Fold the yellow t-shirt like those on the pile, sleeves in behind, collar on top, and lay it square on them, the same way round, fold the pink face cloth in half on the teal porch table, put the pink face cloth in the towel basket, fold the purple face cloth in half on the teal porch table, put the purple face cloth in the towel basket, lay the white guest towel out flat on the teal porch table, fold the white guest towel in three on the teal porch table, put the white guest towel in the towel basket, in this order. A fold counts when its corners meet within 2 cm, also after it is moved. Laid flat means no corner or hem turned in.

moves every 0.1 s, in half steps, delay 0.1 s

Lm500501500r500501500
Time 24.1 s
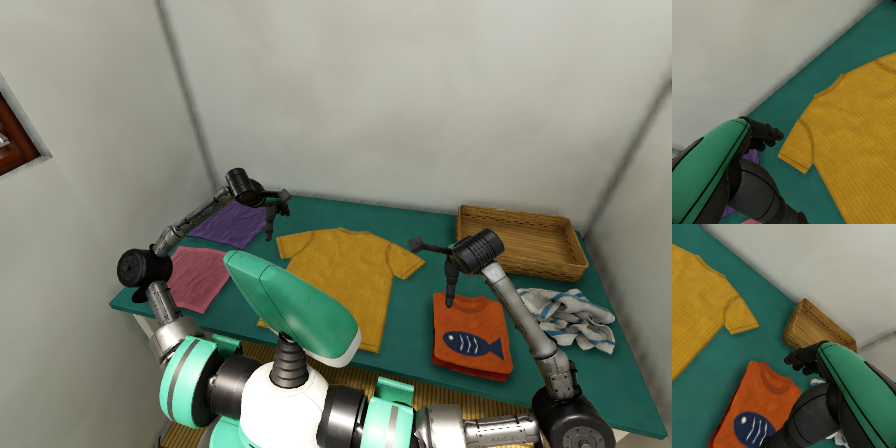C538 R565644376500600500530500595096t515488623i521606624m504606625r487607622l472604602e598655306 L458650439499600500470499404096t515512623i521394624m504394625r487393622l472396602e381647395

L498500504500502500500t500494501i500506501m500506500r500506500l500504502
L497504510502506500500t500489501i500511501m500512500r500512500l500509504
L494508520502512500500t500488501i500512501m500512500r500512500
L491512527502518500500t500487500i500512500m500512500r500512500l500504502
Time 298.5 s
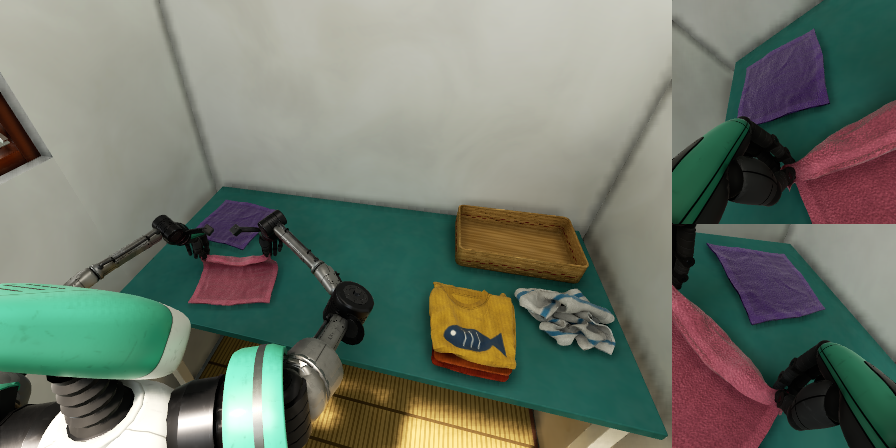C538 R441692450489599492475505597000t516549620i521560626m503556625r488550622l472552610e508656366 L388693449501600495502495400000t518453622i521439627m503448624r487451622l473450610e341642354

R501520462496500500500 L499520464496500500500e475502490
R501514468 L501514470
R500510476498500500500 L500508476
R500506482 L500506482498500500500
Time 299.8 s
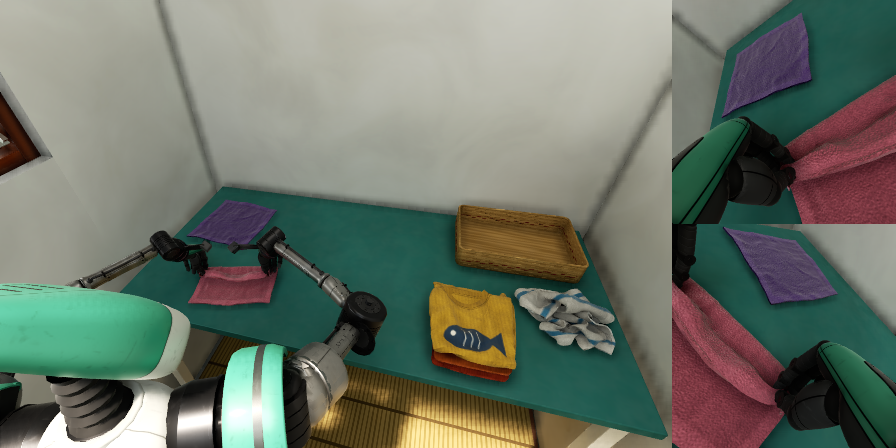C538 R441698438488599490477507597000t516549620i521560626m503556625r488550622l472552610e515658361 L388699439500600492501492400000t518453622i521439627m503448624r487451622l473450610e334643351

R496508474502504498500 L495508484502506500500
R497508472500506500500 L494510481502504500500
R497510472500506500500 L496512482502504500500
R496512474502502500500 L496512480502504500500
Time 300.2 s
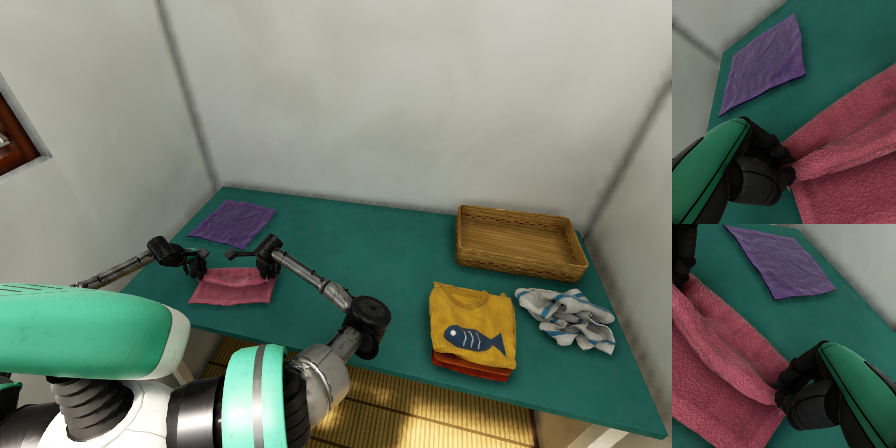C538 R440700433488599491481506598000t516549620i521560626m503556625r488550622l472552610e517660359 L387701435500600494498494400000t518453622i521439627m503448624r487451622l473450610e331644348

R498512476504500500500 L498512478502502500500
R498512478504500500500 L498512480502500500500
R500510482 L500510482502500500500
R501510486502500500500 L499508486502500500500
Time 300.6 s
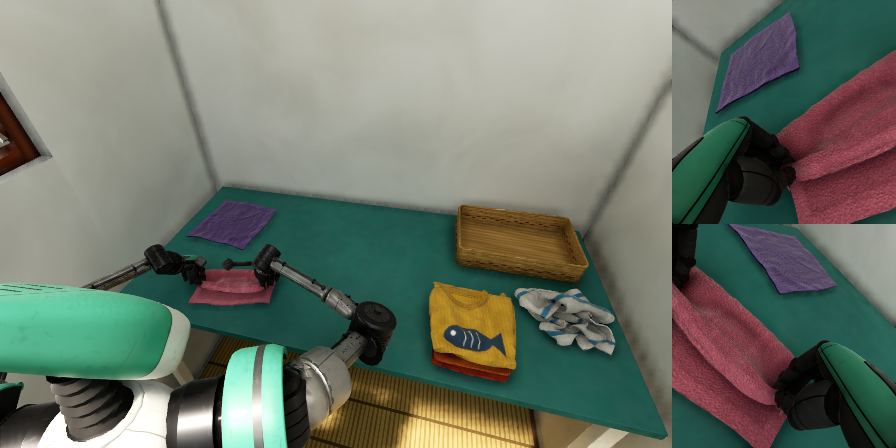C538 R440702428488599494481504598000t516549620i521560626m503556625r488550622l472552610e520661356 L386703431500600496496496400000t518453622i521439627m503448624r487451622l473450610e327646346

R501508490 L501506488502500500500t503469480
R499504492t503519490i499479492m501492496r500502500l500502500 L501504490502500500500t501478488i498524490m501506497r500498500l500497500
R501502492t500501499i499489496m501498498r500506500l500505500 L499500492t498495498i499513496m501500500r500494500l499493500
R501500490t499483504i499502499m501507500r499514501l500511500 L499500492t498514503i502500498m501490501r500491500l499485501
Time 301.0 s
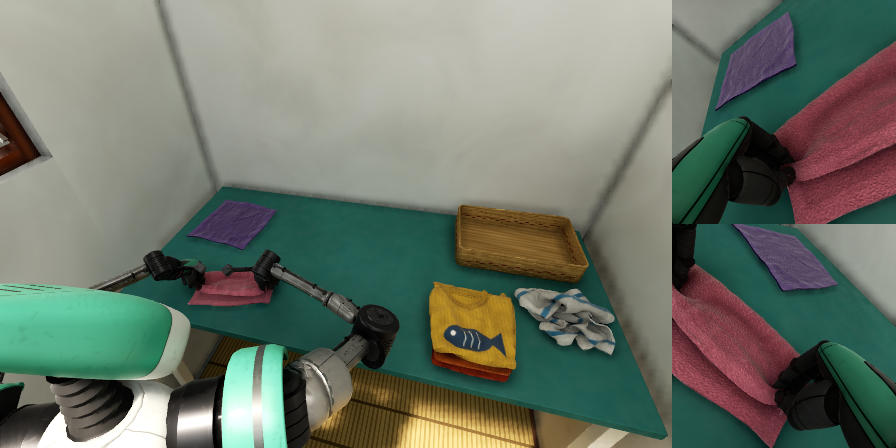C538 R440703426488599495481503598000t517549620i523560627m503556625r488551622l472553609e521661355 L387704429500600497496497400000t517453621i517438627m503448624r487450621l473448610e326646344

R503500490t498486504i498497499m501502500r500506500l500506500 L499500490t497511503i503505498m501494501r500493500l500493500
R503500490t498480504i499502499m500507500r500508499l501507500 L499500488t495518503i502500498m501489501r500491500l501493499
R503498488t499492501i500502499m500503500r500502499 L499498488t498508501i501500500m500496501r500496500l501499499
R501498488t500492500i500508500m500507500r500508500l500508500 L499498488t500508500i500493500m500493500r500492500l500493500
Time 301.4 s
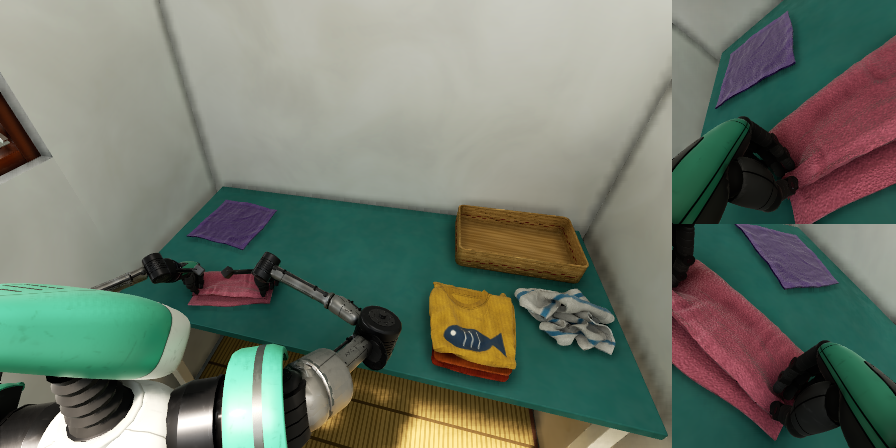C538 R440704424488599495481503598015t515531625i521561625m504562625r488561622l472563610e522661354 L386704427500600497496497400013t515468625i521440625m504439625r487440621l472438609e324646343

R501498488t501500500i500502500m500501500r500502500l500503500 L499500488t500501500i499497500m500499500r500498500l500497500e494492497
R501498490t500495500i500506500m500506500r500506500l500506500 L501500490t500505500i499493500m500495500r500493500l500493500
Rt500491500i500510500m500510500r500510500l500510500 L501498494t500509500i500490500m500491500r500490500l500490500
R500492498t500490500i500511500m500511500r500511500l500511500 L500490498t500511500i500488500m500489500r500488500l500488500
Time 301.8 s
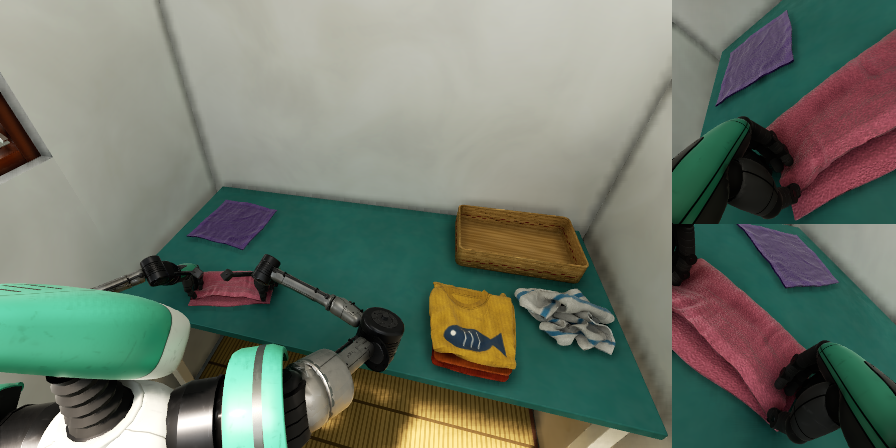C538 R440703422488599495481503598026t515526625i521567625m504567625r488568622l473570610e523661353 L386704424500600497496497400024t515473625i521434625m504434625r487433621l472431609e323645343

R500484498t500493500 L500482500
R500474496 L498474496
R499470494 L499470494i500499500
R499470494 L499472494
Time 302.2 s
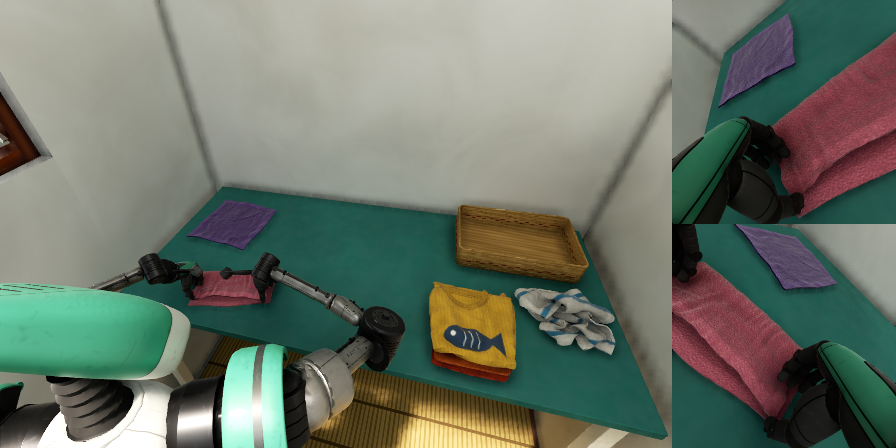C538 R440699421488599495481503598043t515518625i521576625m504576625r488577622l473579610e523660354 L386700424500600497496497400043t515482625i521423625m504424625r487423621l472421609e322644342

R498476496 L498476496
R498486498 L500486498
L500494498
hold
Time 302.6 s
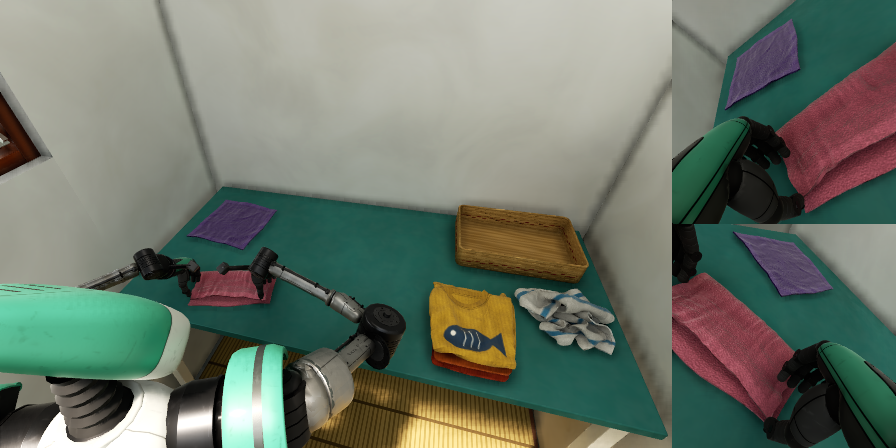C538 R440696421488599495481503598044t515518625i521576625m504577625r488577622l473579610e523659354 L386696423500600497496497400044t515483625i521423625m504424625r487423621l472421609e322642342

hold
L499506516490498501500
L497512534482498500500
L498514542480498500500
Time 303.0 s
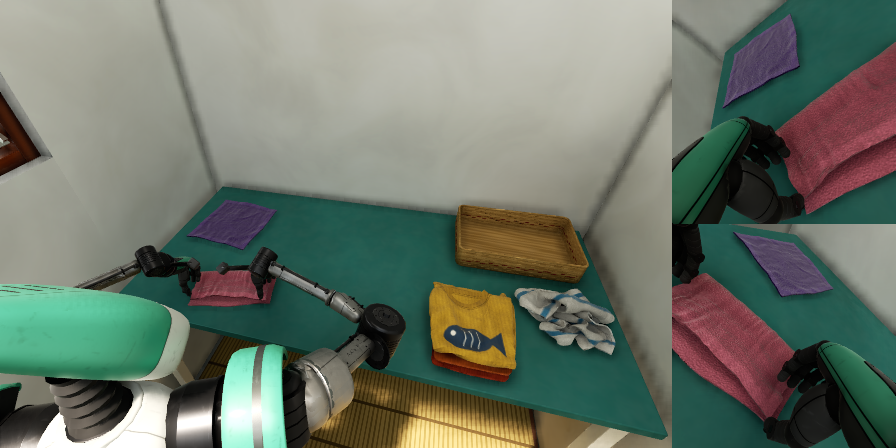C538 R440695420488599495481503598044t515518625i521576625m504577625r488577622l473579610e523659354 L386698426499600490497490401044t515483625i521423625m504424625r487423621l472421609e325642345

L497514538480498500500
L499518516488498501500
L501524494
R500498498 L500522480
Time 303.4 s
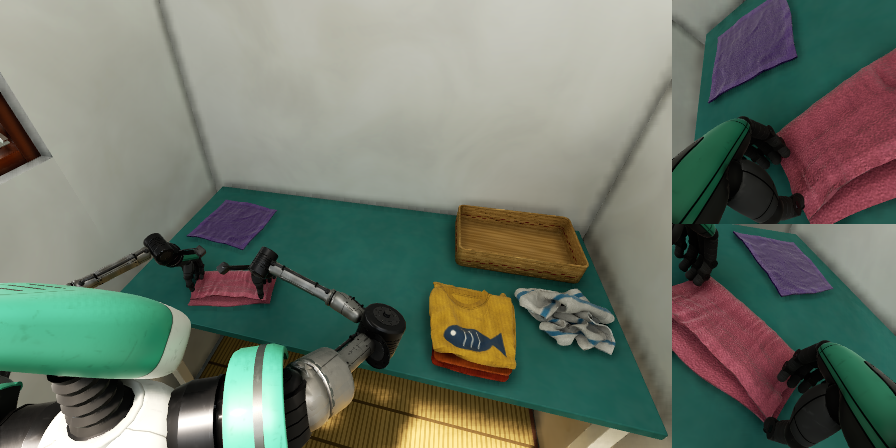C538 R440696421488599495481503598044t515518625i521576625m504577625r488577622l473579610e523659354 L385702430499598480498480402044t515483625i521423625m504424625r487423621l472421609e331644349

L498512474
L499504472e481496488
L499502472e481494488
L499500472
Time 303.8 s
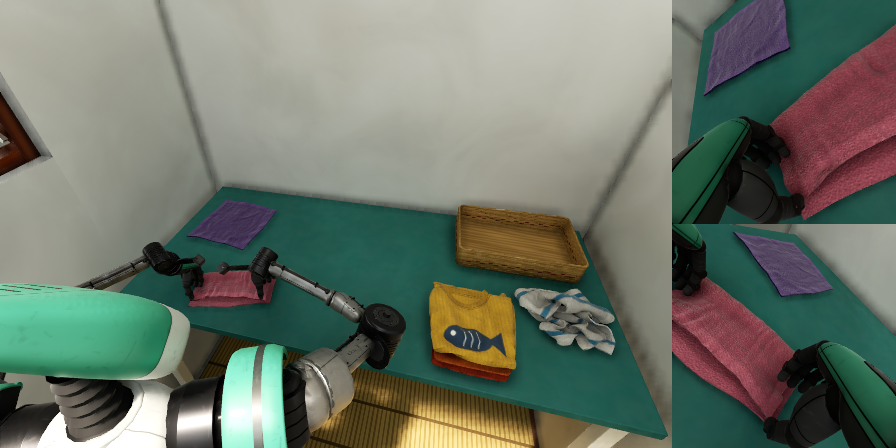C538 R440695421488599495481503598044t515518625i521576625m504577625r488577622l473579610e523659354 L385704424499598481498481402044t515483625i521423625m504424625r487423621l472421609e327644346

L499500472
L499498472
L501498472
L499500472
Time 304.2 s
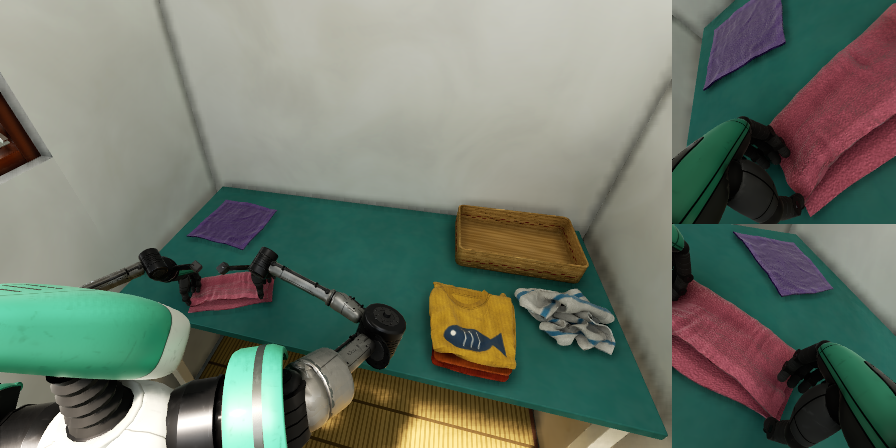C538 R440695421488599495481503598044t515518625i521576625m504577625r488577622l473579610e523659354 L385703418499598481498481402044t515483625i521423625m504424625r487423621l472421609e323644343

L499500472
L498500474
L500498476
L502492480
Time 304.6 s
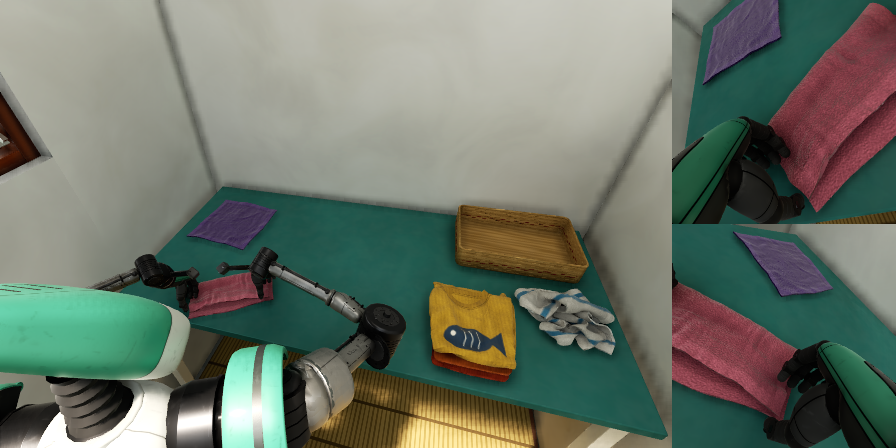C538 R440695421488599495481503598044t515518625i521576625m504577625r488577622l473579610e523659354 L385704412499598481498481402044t515483625i521423625m504424625r487423621l472421609e320644340

L501482486
L502472500
L503466514t500498500i500502500m500502500r500502500l500502500
L503476534510500499500t501495499m500501500r500506500l500506500e507486509
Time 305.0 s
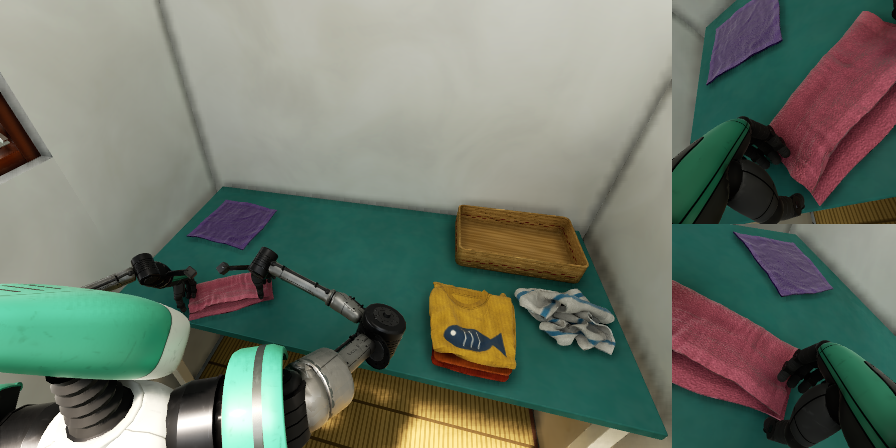C538 R440695421488599495481503598044t515518625i521576625m504577625r488577622l473579610e523659354 L385698413500598482498482402042t515482625i521424625m504425625r487424622l472422609e320642341

L502488546522500498500t500497500m500502500r500502500l500501500
L502492546528500499500t500496500i500501500r500501500l500501500
L505488539528500501500t500491498i500505499m500503499
L505488531518500500500t500501500i500501500m500501500
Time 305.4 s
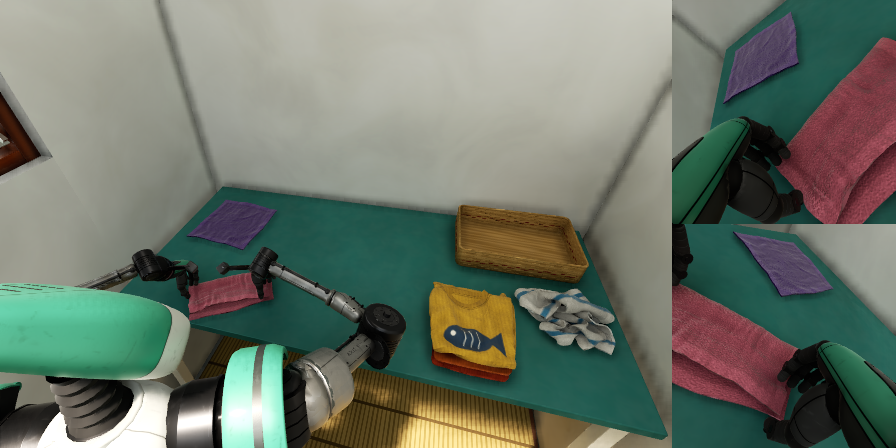C538 R440696421488599495481503598044t515518625i521576625m504577625r488577622l473579610e523659354 L386696422500600499498499400035t515476624i521427625m504427625r487426622l472424609e321642341

L504494522508500499500
L503498514
hold
hold
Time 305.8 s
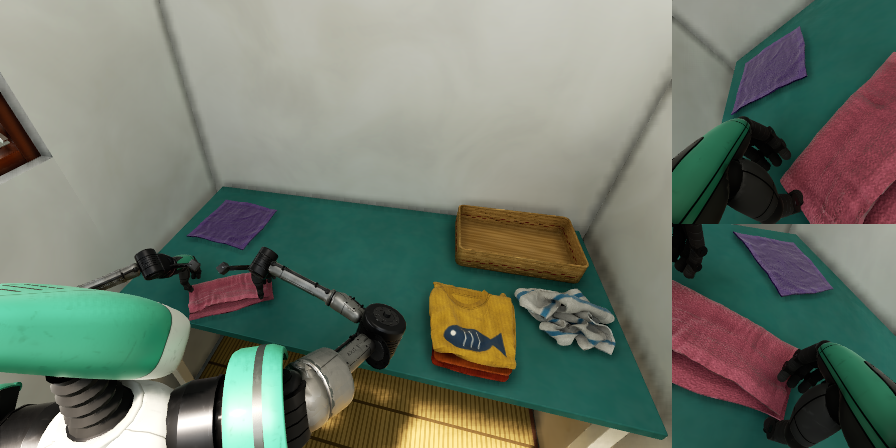C538 R440695421488599495481503598044t515518625i521576625m504577625r488577622l473579610e523659354 L386695426500600503498503400038t515479624i521427625m504427625r487426622l472424609e322642342

hold
L501500494500496500500t500506500i500495500m500494500r500494500l500494500
L501502488500494500500t500507500i500493500m500493500r500493500l500493500
L502504482502492500500
L502504476502488502500
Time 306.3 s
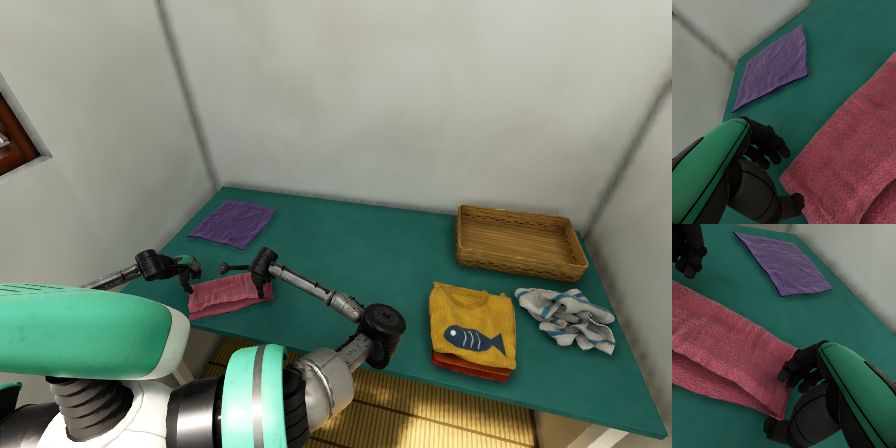C538 R440695421488599495481503598044t515518625i521576625m504577625r488577622l473579610e523659354 L387696424500600503502503400050t515485624i521420625m504421625r487420622l472418609e322643342

L505506470502484500500
L505508466502482500500
L503510466502480500500
L503508466502480500500e500500500
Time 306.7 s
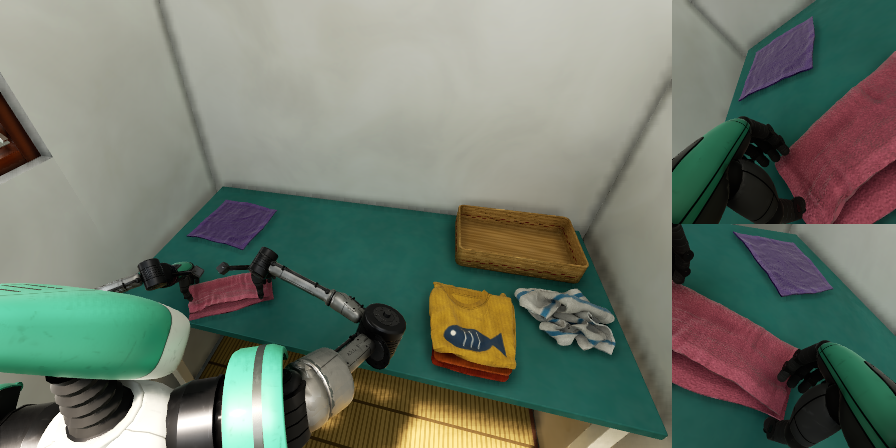C538 R440695421488599495481503598044t515518625i521576625m504577625r488577622l473579610e523659354 L387697418499600505513505401051t515486624i521420625m504420625r487419621l472417609e321645341

L503506470502484502500
L504506474502486502500
L504506480502490500500
L503504486500492500500
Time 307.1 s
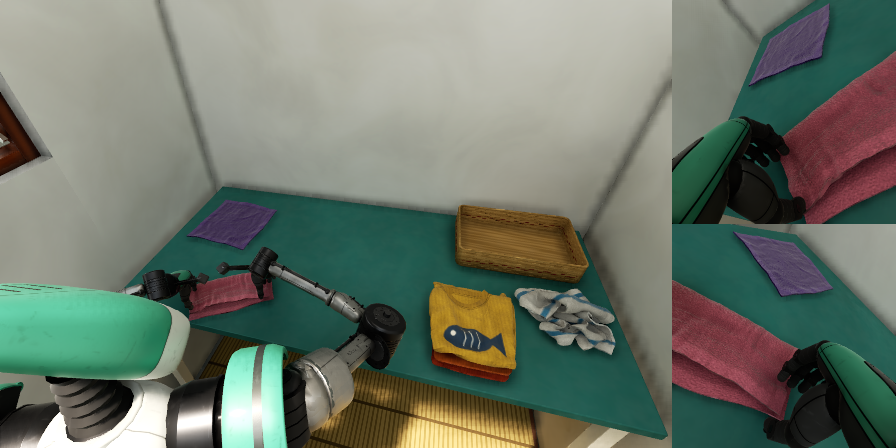C538 R440695421488599495481503598044t515518625i521576625m504577625r488577622l473579610e523659354 L388699412498600507525507403051t515486624i521420625m504420625r487419621l472417609e321645341

L501500492
hold
hold
hold
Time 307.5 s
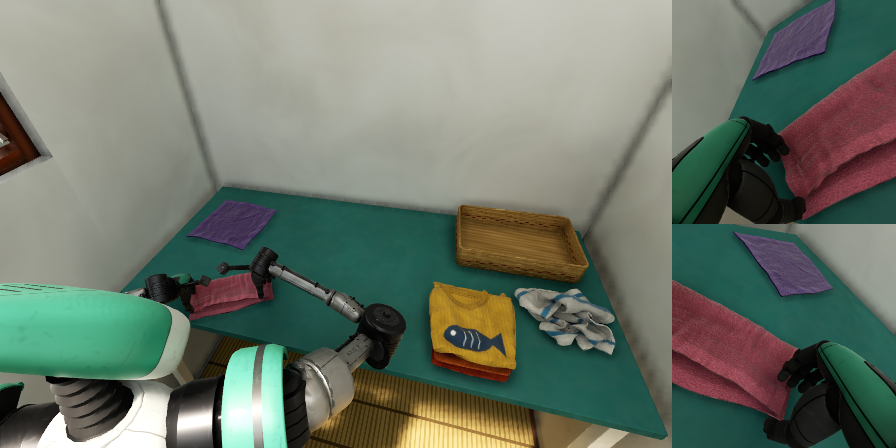C538 R440695421488599495481503598044t515518625i521576625m504577625r488577622l473579610e523659354 L388699411498600506528507404051t515486624i521420625m504420625r487419621l472417609e322645341

L502502500502498500500i500501500m500501500r500501500l500501500
L506504501502496500500
L512508501502494500500
L516508503504492500500t500499500
L516512503506486503500
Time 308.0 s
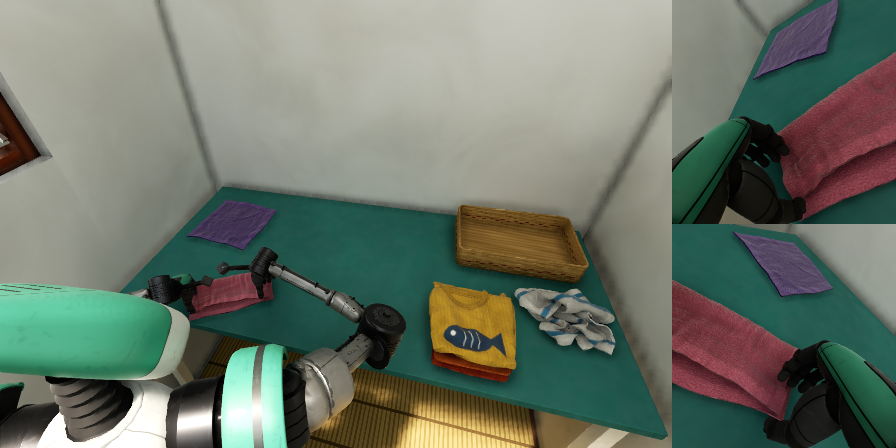C538 R440695421488599495481503598044t515518625i521576625m504577625r488577622l473579610e523659354 L390700411497600508531508405051t515486624i521421625m504421625r487420622l472418609e324647343

L516514501506484503500
L512516501506488503500
L504516500504494500500
L500514498
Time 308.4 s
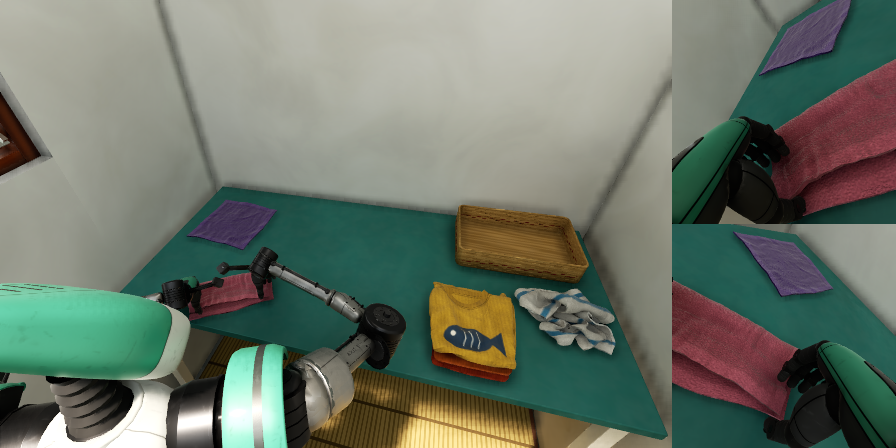C538 R440695421488599495481503598044t515518625i521576625m504577625r488577622l473579610e523659354 L393703412495599511539513409050t515486624i521421625m504421625r487420622l472418609e328650345

L498508500500498500500
L500504500
hold
hold
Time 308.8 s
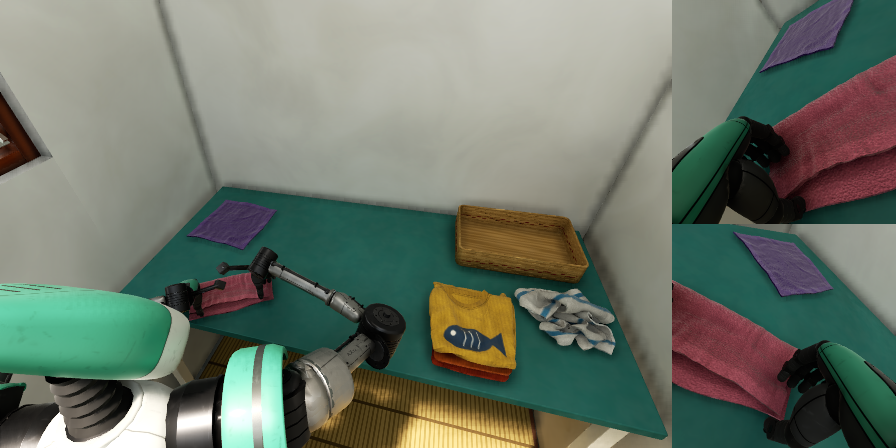C538 R440695421488599495481503598044t515518625i521576625m504577625r488577622l473579610e523659354 L393705412495599512541513409050t515486624i521421625m504421625r487420622l472418609e329650345

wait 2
L500500500
L500502500
L500504500
Lt501500500
L500504500
hold
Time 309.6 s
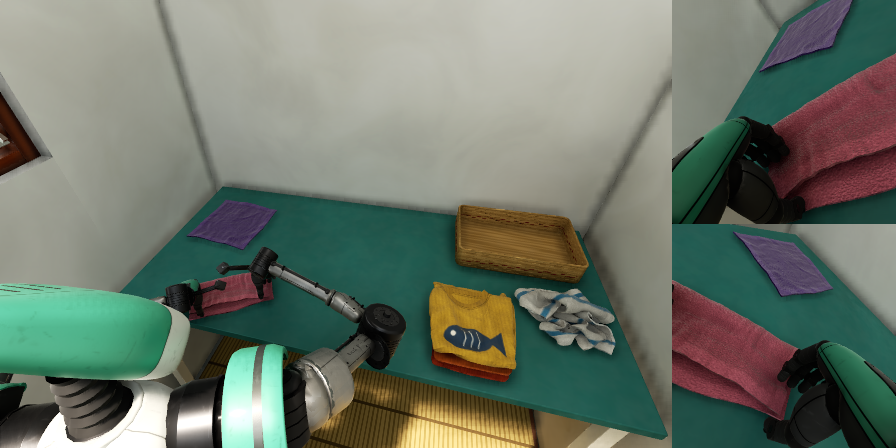C538 R440695420488599495481503598044t515518625i521576625m504577625r488577622l473579610e523659354 L393706412495599511540512409050t515486624i521421625m504421625r487420622l472418609e329651345

L500502500
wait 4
L500502498t501496500i500502500m500501500r500505500l500505500
Lt501488499i500506500m500503500r500506500l500506500
L500504496t502476495i500512498m500507498
L500504496t503465489i500519496m500511497r500504500l500504500
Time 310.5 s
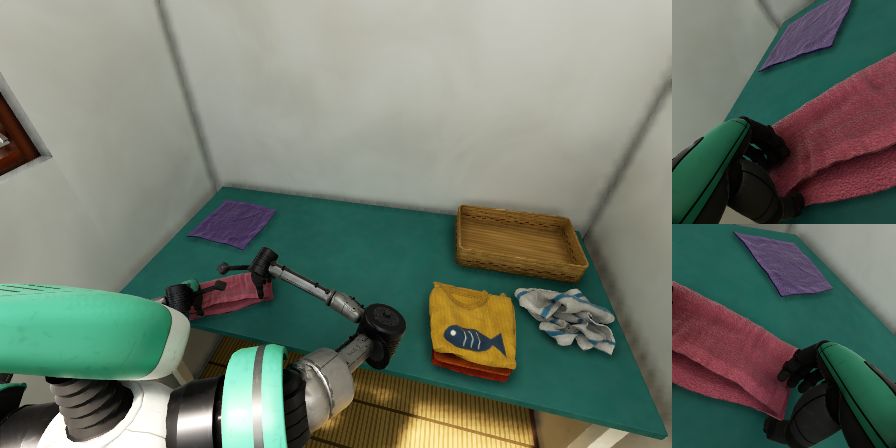C538 R440695421488599495481503598044t515518625i521576625m504577625r488577622l473579610e523659354 L393706411495599511540512409034t516474623i521427625m504424625r487426622l472424609e329651345

L503502494i500516497m500511498r500505500l500505500
Lt501490498i500509499r500507500l500507500
L502500496t500500501i500504499r500505500l500505500
L502502496t499509504i500499501m500499501r500501500l501500500
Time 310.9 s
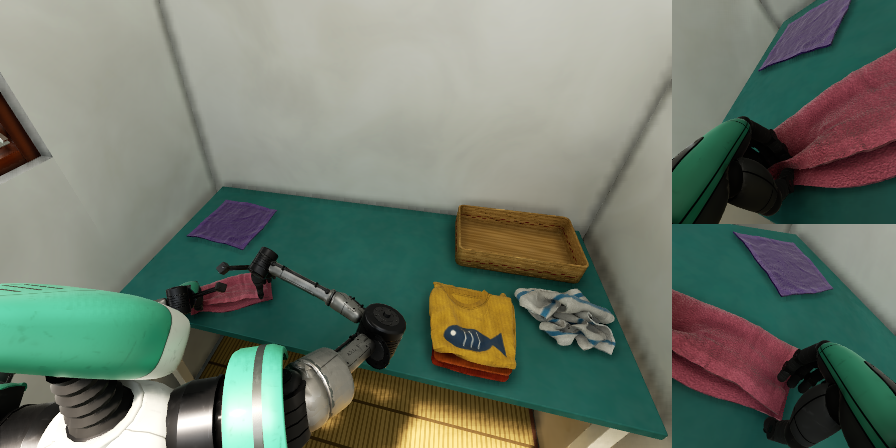C538 R440695421488599495481503598044t515518625i521576625m504577625r488577622l473579610e523659354 L393706411495599512540513409005t517455618i521437624m504433623r487432622l472431609e329651345

Lt498519506i500493502m500496502r500496500l500496500
L500502498t498521506i500491502m500495502r500495500l500495500
Lt499517503i500492501m500495501
Lt499514502i500494501
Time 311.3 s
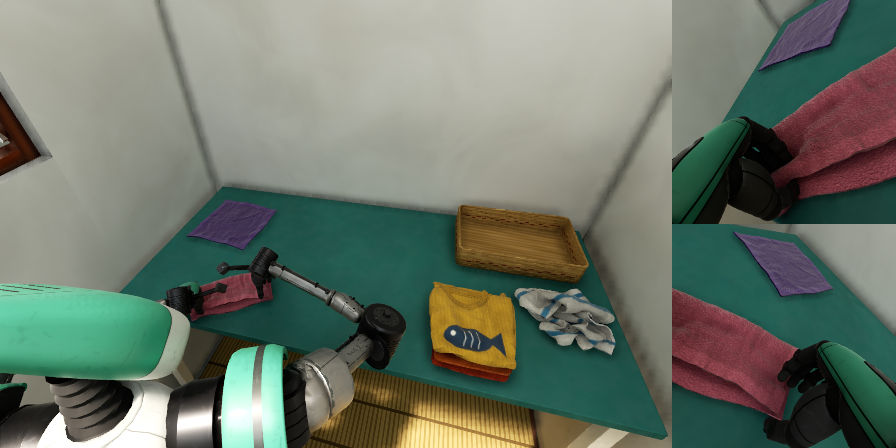C538 R440695420488599495481503598044t515518625i521576625m504577625r488577622l473579610e523659354 L394706410495599512540513409028t515472624i521429625m504429625r487428622l472426609e329651345

Lt500512501i500496500m500498500
Lt500511501i500499500
Lt500510501i500501500
Li500502500m500501500
